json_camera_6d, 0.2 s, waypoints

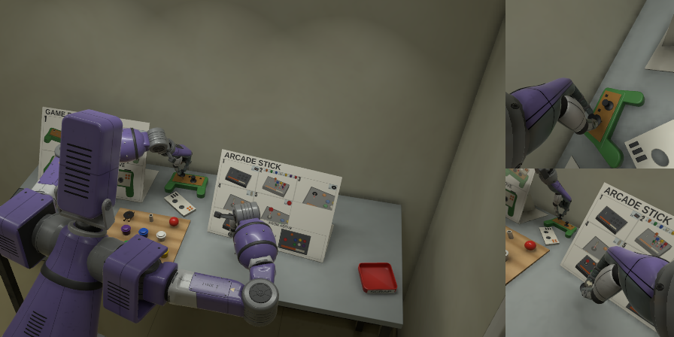R -66 205 1766, -25 73 64, 14 -63 76, 1, tips 16 34 124, 16 55 125, 7 45 63, -10 43 56. L -270 7 2055, -10 73 68, -70 43 -57, 3, tips 15 -34 124, 16 -60 125, 7 -44 63, -10 -43 56. Base. Camera 1400, 4 -77 -64
{"right": {"position": [-0.066, 0.205, 1.766], "rotation": [-0.960, -0.276, -0.056, 0.136, -0.630, 0.765], "gripper": 0.001, "thumb": [0.016, 0.034, 0.124], "index": [0.016, 0.055, 0.125], "middle": [0.007, 0.045, 0.063], "ring": [-0.010, 0.043, 0.056]}, "left": {"position": [-0.270, 0.007, 2.055], "rotation": [0.708, 0.532, -0.465, -0.699, 0.432, -0.570], "gripper": 0.003, "thumb": [0.015, -0.034, 0.124], "index": [0.016, -0.060, 0.125], "middle": [0.007, -0.044, 0.063], "ring": [-0.010, -0.043, 0.056]}, "base": [0.000, 0.000, 0.000]}

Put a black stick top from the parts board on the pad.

{"right": {"position": [-0.066, 0.205, 1.766], "rotation": [-0.959, -0.276, -0.057, 0.136, -0.630, 0.765], "gripper": 0.000, "thumb": [0.017, 0.046, 0.120], "index": [0.018, 0.043, 0.120], "middle": [0.007, 0.045, 0.063], "ring": [-0.010, 0.042, 0.056]}, "left": {"position": [-0.270, 0.009, 2.058], "rotation": [0.709, 0.532, -0.463, -0.698, 0.435, -0.569], "gripper": 0.001, "thumb": [0.016, -0.048, 0.119], "index": [0.018, -0.046, 0.120], "middle": [0.006, -0.044, 0.064], "ring": [-0.010, -0.042, 0.056]}, "base": [0.000, 0.000, 0.000]}
